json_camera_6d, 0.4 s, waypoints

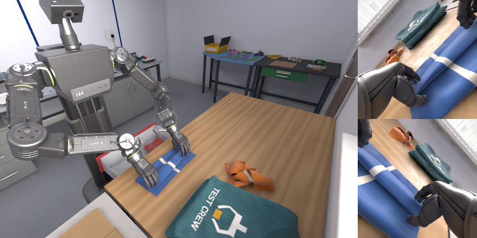R -123 262 732, 5 85 52, 82 27 -51, 41, tips 12 13 104, 18 66 105, 4 66 105, -11 66 103, -23 69 92. L 3 171 867, 4 85 53, -71 -34 62, 37, tips 12 -15 104, 18 -64 105, 4 -64 105, -10 -65 102, -23 -66 92. Base. Camera 1412, -3 -84 -54
{"right": {"position": [-0.123, 0.262, 0.732], "rotation": [0.570, -0.454, 0.684, 0.820, 0.267, -0.507], "gripper": 0.041, "thumb": [0.012, 0.013, 0.104], "index": [0.018, 0.066, 0.105], "middle": [0.004, 0.066, 0.105], "ring": [-0.011, 0.066, 0.103], "little": [-0.023, 0.069, 0.092]}, "left": {"position": [0.003, 0.171, 0.867], "rotation": [-0.704, 0.400, -0.587, -0.709, -0.345, 0.615], "gripper": 0.037, "thumb": [0.012, -0.015, 0.104], "index": [0.018, -0.064, 0.105], "middle": [0.004, -0.064, 0.105], "ring": [-0.010, -0.065, 0.102], "little": [-0.023, -0.066, 0.092]}, "base": [0.000, 0.000, 0.000]}

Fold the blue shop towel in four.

{"right": {"position": [-0.121, 0.267, 0.736], "rotation": [0.570, -0.455, 0.685, 0.820, 0.265, -0.507], "gripper": 0.043, "thumb": [0.013, 0.012, 0.104], "index": [0.018, 0.067, 0.105], "middle": [0.004, 0.066, 0.105], "ring": [-0.011, 0.068, 0.103], "little": [-0.023, 0.069, 0.092]}, "left": {"position": [0.005, 0.176, 0.871], "rotation": [-0.704, 0.399, -0.588, -0.709, -0.344, 0.615], "gripper": 0.041, "thumb": [0.012, -0.012, 0.105], "index": [0.018, -0.065, 0.105], "middle": [0.004, -0.066, 0.105], "ring": [-0.010, -0.065, 0.102], "little": [-0.023, -0.068, 0.092]}, "base": [0.000, 0.000, 0.000]}
